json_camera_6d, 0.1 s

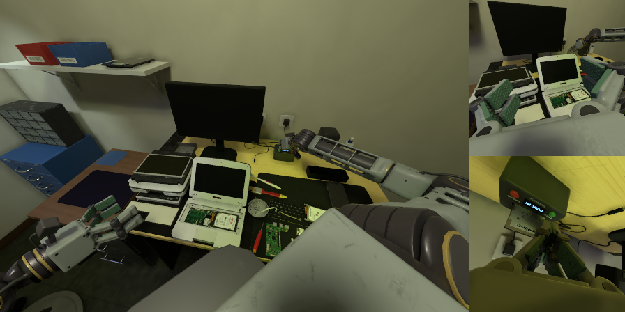R 265 -63 873, -11 0 99, -99 11 -11, 0. L -291 139 423, 50 -43 75, 84 6 -53, 112. Head -34 40. Camera 629, 0 -76 -65
{"right": {"position": [0.265, -0.063, 0.873], "rotation": [0.107, 0.994, 0.013, -0.988, 0.108, -0.106], "gripper": 0.000}, "left": {"position": [-0.291, 0.139, 0.423], "rotation": [-0.187, -0.901, -0.391, 0.844, 0.056, -0.533], "gripper": 0.112}, "head": [-0.600, 0.699]}

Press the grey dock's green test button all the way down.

{"right": {"position": [0.261, -0.064, 0.878], "rotation": [0.193, 0.981, 0.029, -0.955, 0.194, -0.222], "gripper": 0.000}, "left": {"position": [-0.291, 0.139, 0.423], "rotation": [-0.187, -0.901, -0.392, 0.844, 0.056, -0.533], "gripper": 0.112}, "head": [-0.600, 0.699]}
